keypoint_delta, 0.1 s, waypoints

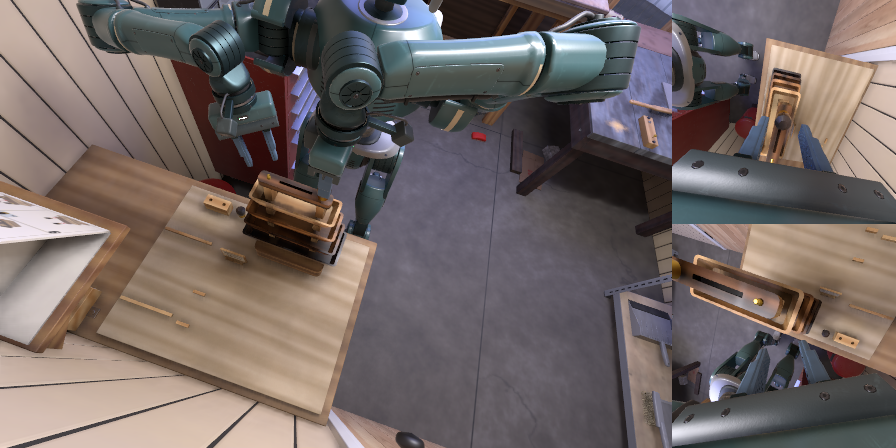R -91 517 390, 23 96 -18, -95 18 -25, 42. L 43 434 291, -1 100 -1, -33 -1 -94, 42. Base. Camera 828, 11 90 43, 99 -12 0

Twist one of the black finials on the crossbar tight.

R447572509518491518537491478 L495501502 B500500500
